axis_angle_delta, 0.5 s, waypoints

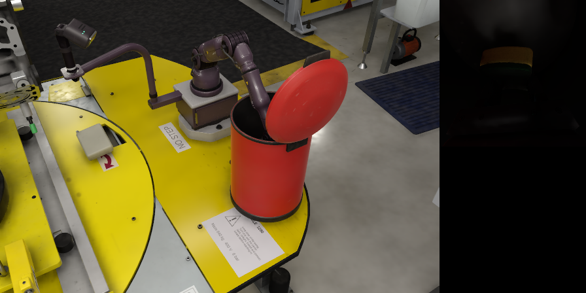R 490 -23 100, 12 0 -99, 5 100 0, 45. Camera 1218 -625 1088, -65 36 -67, 50 87 -2

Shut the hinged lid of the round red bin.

position: 0.0 0.0 -1.0; rotation: -0.22 -0.86 0.46 1.2; gripper: 7.8
